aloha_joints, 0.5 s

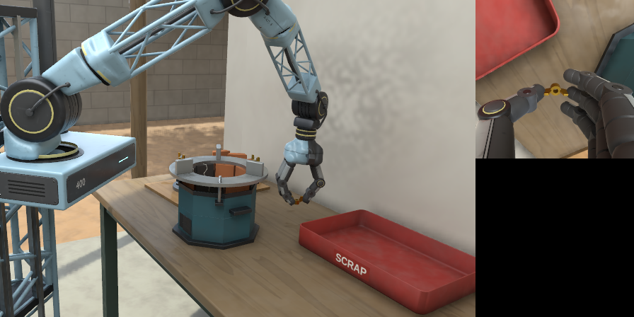R joints -13 52 37 96 -38 49 -127, 600 438 112, -5 -2 -100, -97 -25 5, 33, tips 0 -28 176, 30 22 177, 0 29 178, -30 22 177. Torso joints 479. Base. Camera 679 -915 576, -19 95 -26, 98 21 5
[-0.229, 0.905, 0.652, 1.671, -0.668, 0.855, -2.225, 0.22, 0.000, -0.028, 0.176, 0.030, 0.022, 0.177, 0.000, 0.029, 0.178, -0.030, 0.022, 0.177, 0.479, 0.000, 0.000, 0.000]

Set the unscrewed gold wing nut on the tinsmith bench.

[-0.278, 1.019, 0.586, 1.632, -0.729, 0.767, -2.186, 0.12, 0.000, -0.022, 0.174, 0.030, 0.020, 0.177, 0.000, 0.021, 0.177, -0.030, 0.020, 0.177, 0.479, 0.000, 0.000, 0.000]
